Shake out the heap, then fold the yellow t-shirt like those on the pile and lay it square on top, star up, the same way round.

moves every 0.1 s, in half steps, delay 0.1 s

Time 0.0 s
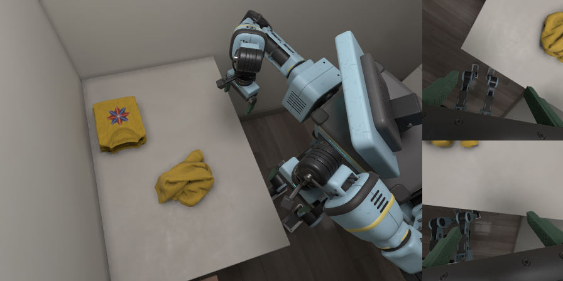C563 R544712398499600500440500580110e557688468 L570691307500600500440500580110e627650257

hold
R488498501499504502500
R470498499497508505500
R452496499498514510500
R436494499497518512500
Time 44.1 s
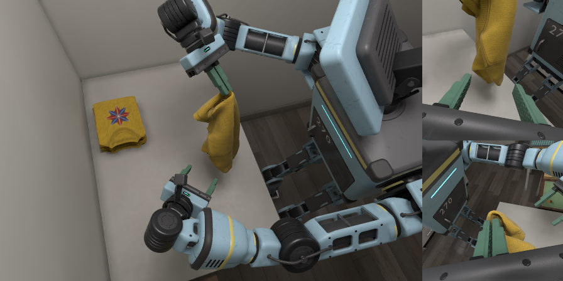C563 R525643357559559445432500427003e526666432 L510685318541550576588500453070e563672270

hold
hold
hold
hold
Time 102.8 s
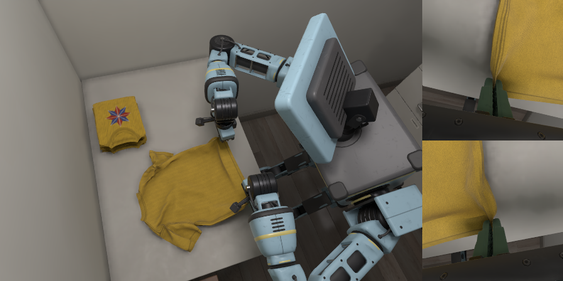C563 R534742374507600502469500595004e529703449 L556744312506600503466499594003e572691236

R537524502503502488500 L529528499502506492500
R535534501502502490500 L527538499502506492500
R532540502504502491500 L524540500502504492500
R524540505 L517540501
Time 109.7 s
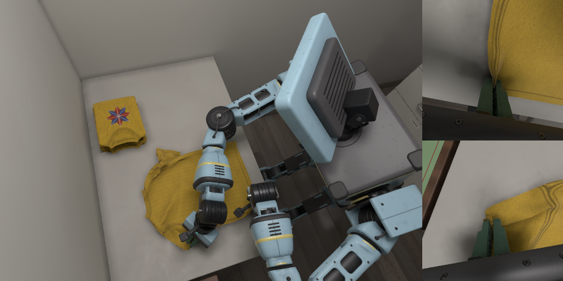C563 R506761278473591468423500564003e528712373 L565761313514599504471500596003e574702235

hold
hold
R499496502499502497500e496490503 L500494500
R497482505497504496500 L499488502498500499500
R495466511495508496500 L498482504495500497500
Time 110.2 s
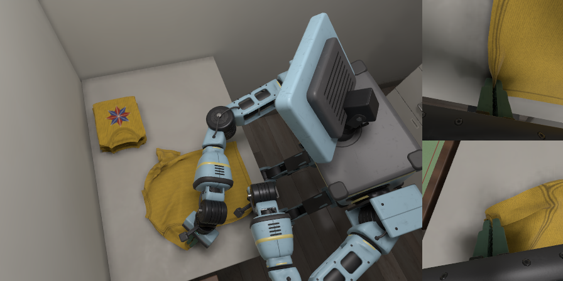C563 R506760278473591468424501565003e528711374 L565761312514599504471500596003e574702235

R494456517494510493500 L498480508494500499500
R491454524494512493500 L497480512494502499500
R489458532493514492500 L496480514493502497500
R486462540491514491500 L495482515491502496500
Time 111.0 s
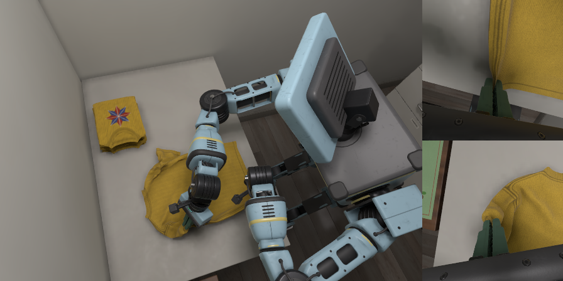C563 R501744292477590463439516577003e521708389 L563753318517598493472512595003e566696245

R481488559490518489500 L492496525491502496500
R481498559490518489500 L491500524491502496500
R481504559490518489500 L492502525490502498500
R481510558490518489500 L493504523490502498500
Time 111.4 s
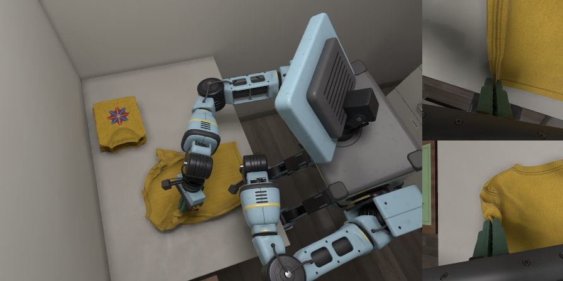C563 R497742305479589459452527583003e519709403 L562752323519597486474519595003e561695254

R483516554492516489500 L494508522490502498500
R486524549492516489500 L495512520492502498500
R487528542491516491500e510520549 L496514518492500498500
R487534536493514492500e509514542 L495516515492500498500
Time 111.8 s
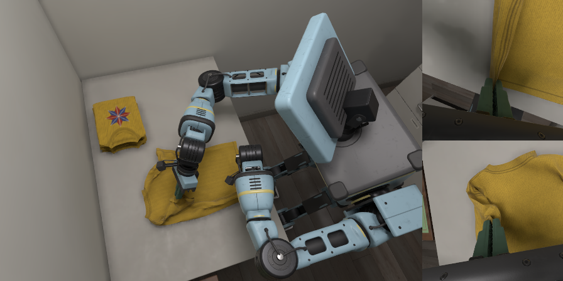C563 R493745317481587455466537586003e521714416 L560754328521595478476527593003e558695263

R492538531494512493500e511520536 L496518514493502497500
R493538523494512493500 L496518509495502497500
R495536515494508495500 L497516505496500500500
R498528508497506496500 L499514502
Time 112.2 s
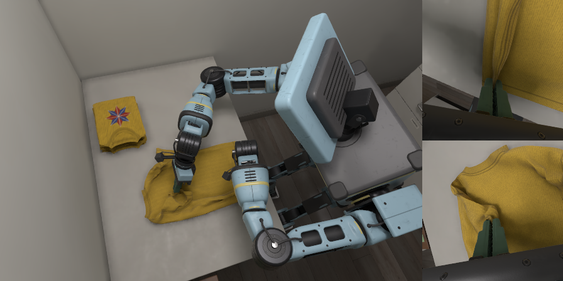C563 R491753324481586453477543587003e523718424 L559758331522594473477532592003e556697269

R500522504499504497500 L500510500498500499500
R500514500 L500506500
hold
hold
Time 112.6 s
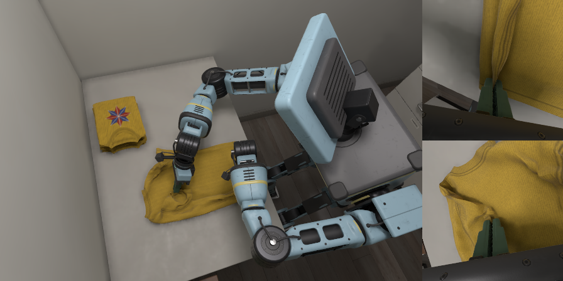C563 R490758325482586452480545587003e524721425 L559760331523593472477534591003e556698271

hold
R494500504 L501500503e499492502
R486500507 L500500504
R482500509 L500500504
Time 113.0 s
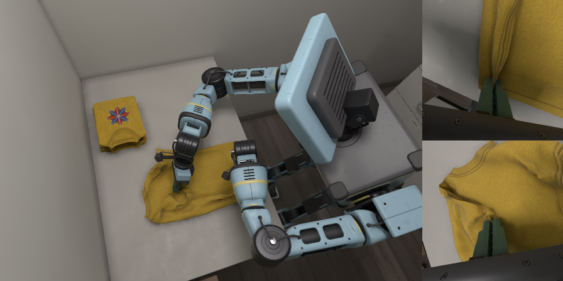C563 R489758325482586452480545587003e524721425 L559760332522593472477533591003e556697271

R485502508 L500502504
R491502505500502500500
R497500501
hold
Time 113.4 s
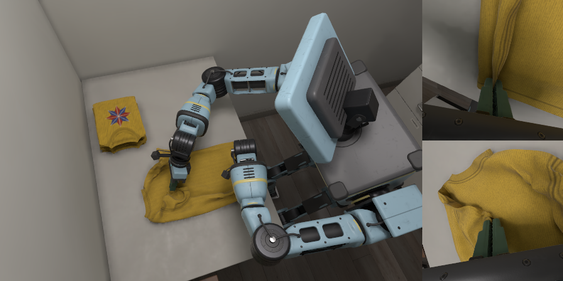C563 R487758327482586452481545587003e524721425 L559760333523593472477533591003e556697272

R500500500
R500500500500500500532 L500500500500500500532
hold
hold
hold
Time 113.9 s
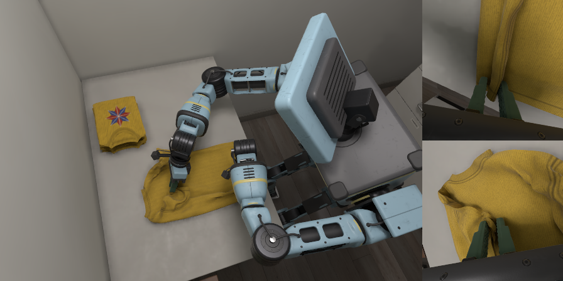C563 R487758327482586452481545587023e524721425 L559760333522593472477533591027e556697272

hold
hold
R499498502 L500496500
R498480508502500501500 L497480505e497474505
R499458517504500502500 L494460513e496450514
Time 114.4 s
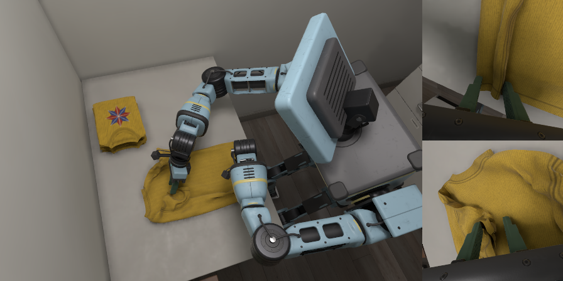C563 R486758327482586452481545587035e524721426 L559760333523593472477533591035e556697272

R499446526507504499500 L490448522504500502500e498450514
R495444533512508497500 L488448530506500505500
R493450539520512496500 L485456535513498510500
R494460541524514496500 L484466539519498516500
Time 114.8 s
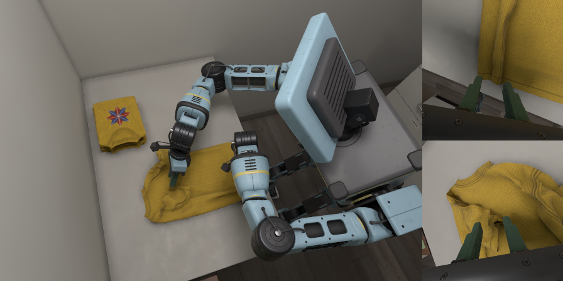C563 R486747332480588457483540590035e523715428 L557750337521594474476531592035e555687275

R494468541526516497500 L484472543523498517500
R494476541524516496500 L486480544521498517500
R493486532520512496500 L489488537516498512500
R496494522512506497500e495480496 L492496525512500508500
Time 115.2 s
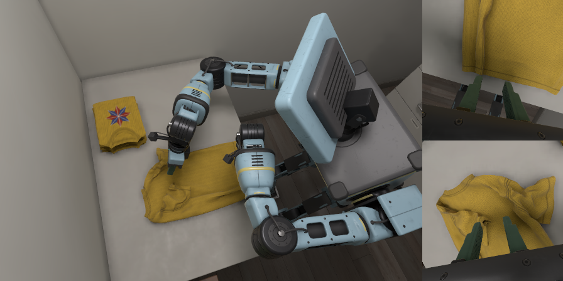C563 R485740341479595477495523597035e521707426 L554743346509599489472513595035e555685275

R498500510507502499500 L497500512
hold
hold
R500500500 L500500500
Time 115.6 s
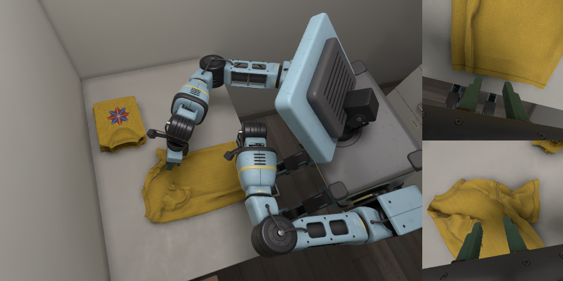C563 R484739344480596483498517599035e520705425 L553743350506600494471507596035e555685276

hold
B500495500
B500487500
B500479500
B500474500
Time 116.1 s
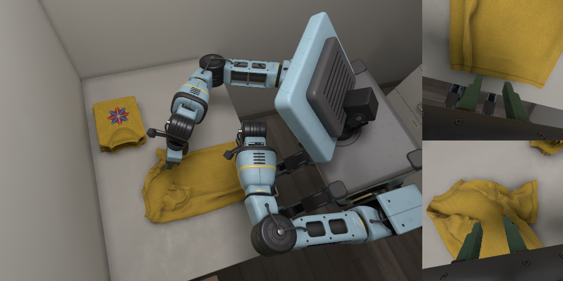C563 R483739346479596484498516599035e519705427 L552743351506600494471507596035e555685278

B500474500
B500478500
B500486500
hold
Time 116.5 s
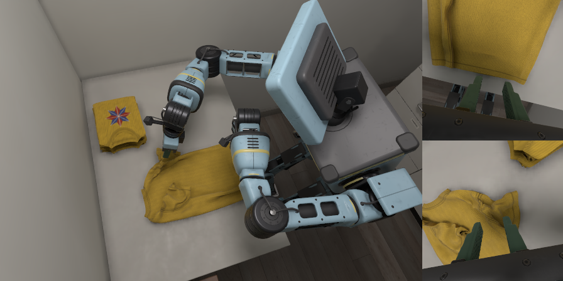C563 R480739357480596483498517599035e516705438 L549743363506600494471508596035e551685288

L502500496502498501500
hold
hold
hold
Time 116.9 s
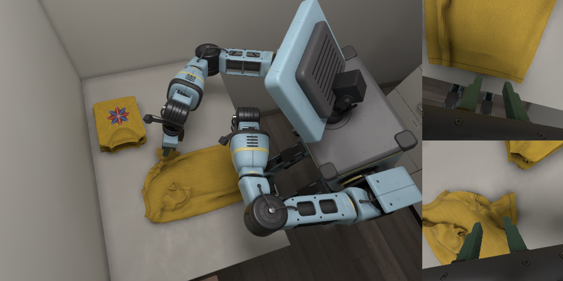C563 R480739358480596483498517599035e516705439 L549743363506600495470507595035e551685289

hold
hold
R499502502500500500507 L499502502
R496510509503502499500 L497510512502500501500
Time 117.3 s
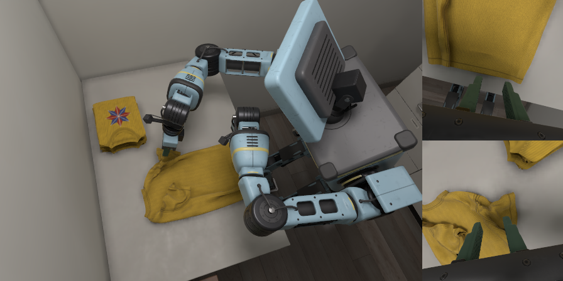C563 R480739358480596483498517599035e516705439 L549743364506600495471507595035e551685289

R492520516507506499500 L492520523503500504500
R488530525512508497500 L488530534503500504500
R483538532513510495500 L484536543505500504500
R481542535515510496500 L482540547504500506500
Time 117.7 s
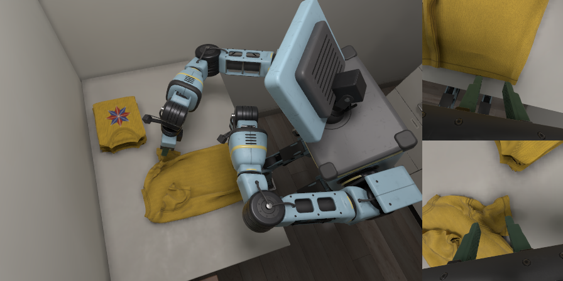C563 R478744361480597489502511599042e516706439 L547747368504600496470505595035e550688293

R485540533514510498500 L483540545504500506500
R488530525510508498500 L488530534505500504500
R492518516507506499500 L492518521
R497508507 L496510509
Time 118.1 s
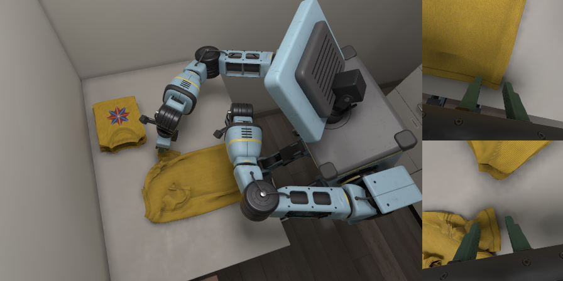C563 R474752368482598500509502600042e516708439 L544755378501600499470501595035e550693301

L498504504
hold
R500500500
R500502500
R500510500501500498500 L500508500
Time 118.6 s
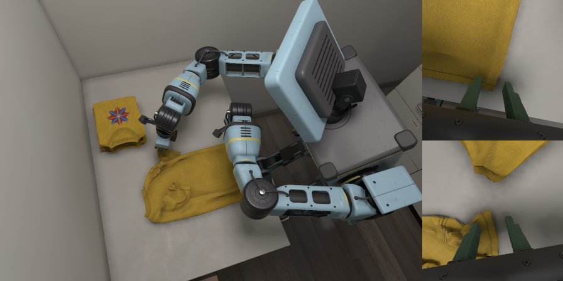C563 R474753369482598502511500599042e516708438 L543756379500600500470500595035e550693302

R501520498 L500518500
R499532497 L500530500
R499538497 L500534500e501512498
R501532498 L500528500
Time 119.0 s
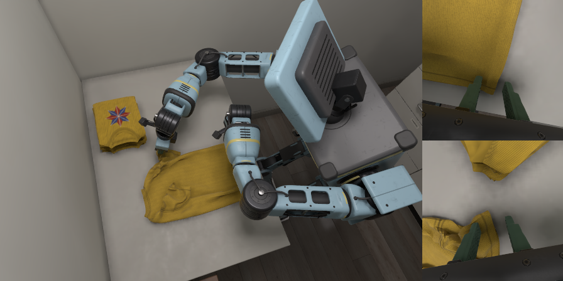C563 R474757369483599502511500599042e517710438 L543760379500600500470500595035e550696302

R501520498 L500518500
R500510500
hold
hold
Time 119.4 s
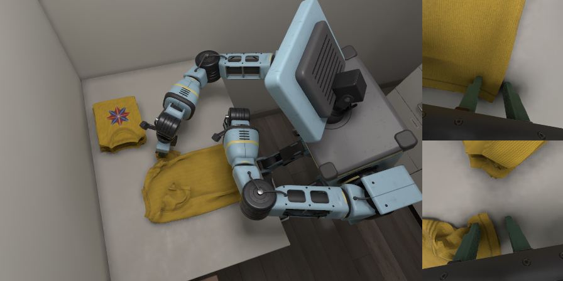C563 R474762368483599502511500599042e517712437 L543764379500600500470500595035e550697303

hold
R499504488500500500460 L503502488500500500465
R497504479500500500460 L508504479
R497504483502500501466 L506502483
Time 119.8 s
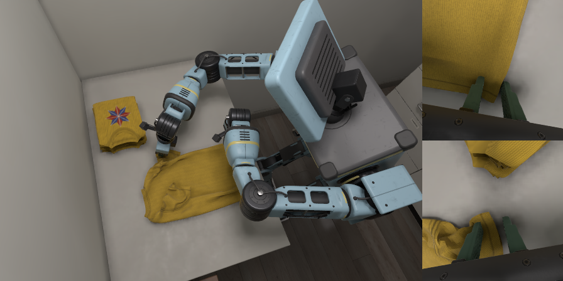C563 R473762367483599501511501599027e517712437 L544764378500600500470500595022e550697302

hold
R499504502
hold
L498504499
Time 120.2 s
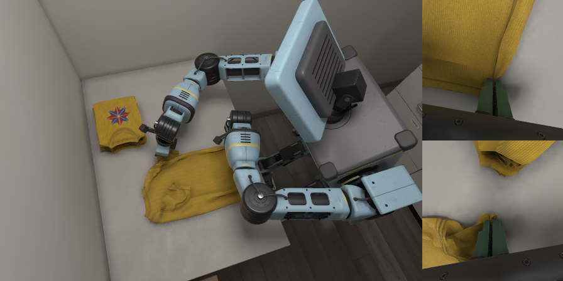C563 R473762365482598502511500599003e517712434 L545764376500600500470500595003e550697300

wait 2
R500490500500498500500e496486500 L498498499502500501500
R501474498502496501500 L499490497504500502500
R502458492505494503500 L500484496506500501500
R504452482505492503500 L503478493508500502500
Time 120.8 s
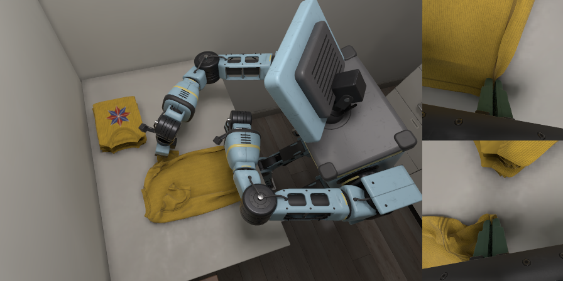C563 R473759365482598502509500600003e516710434 L544763376500600501470499595003e550697299

R506448474507490503500 L505476489508500502500
R509452471509488504500 L504478486509500500500
R510456465509488504500 L505480485511500501500
R512460457509488504500 L507482481513500502500
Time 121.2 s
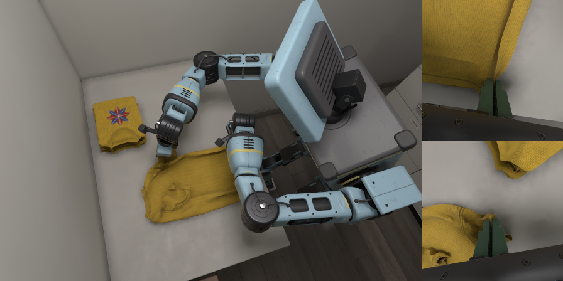C563 R475748360479597506502494600003e514705429 L545758374499600507470493595003e550695293

R513466453509486504500 L507484477513500502500
R516472452510484507500 L507486477513498502500e510496456
R516480448510484507500 L508488477513498502500
R516484448510484507500 L509492476513500500500
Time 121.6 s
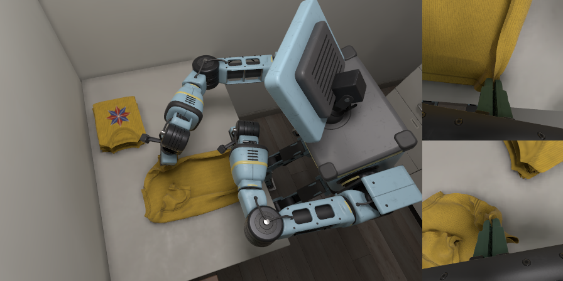C563 R478741350474596510491487599003e514700419 L547755369498599517470483594003e552695283

R517494446510484507500e505484447 L508496475513500500500
R516500448510484507500e507484448 L508498475514500502500
R515506450511486505500 L508502477513500502500
R514514451511486505500 L508504479513500502500
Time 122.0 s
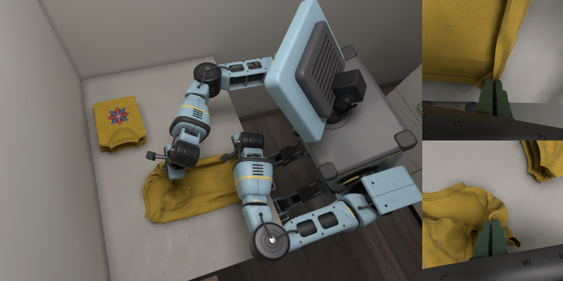C563 R482739339467593514480478596003e515697407 L548753364497596527470473592003e556697271

R514522456508486506500 L505508480513500502500
R512530461508486506500 L507512481511500501500
R510536469508488506500 L507514486511500501500
R508540473506488505500 L506516487509498500500
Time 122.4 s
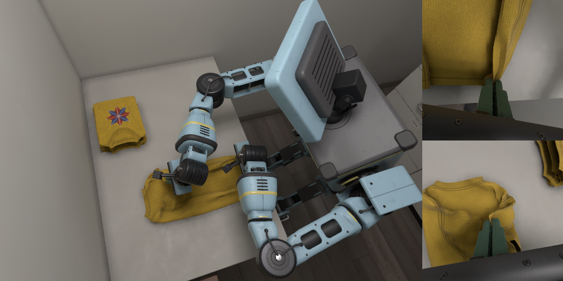C563 R485744329462591517472470591003e518698396 L550755359496593536470465589003e560701262

R505540480505490503500 L502516490506498501500
R503538488505492503500 L501516494506500501500
R503532495 L501514498
R502524496502496501500 L501510498504500500500
